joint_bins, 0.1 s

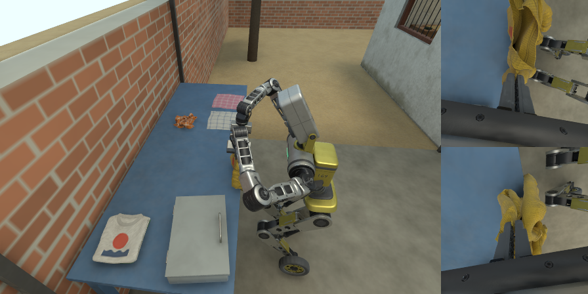R joints 139 24 -110 100 -48 81 152, 379 -48 209, 6 7 -100, -99 -9 -7, 4. L joints 119 44 -83 110 122 -90 -13, 365 100 223, 6 -30 -95, -100 -9 -4, 2. Torso joints 241. Base. Camera 264 947 1013, 17 -74 -65, -98 -21 -1

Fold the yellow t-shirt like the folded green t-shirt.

123 126 125 125 124 125 126 0 123 127 126 126 122 130 124 7 128 128 128 128
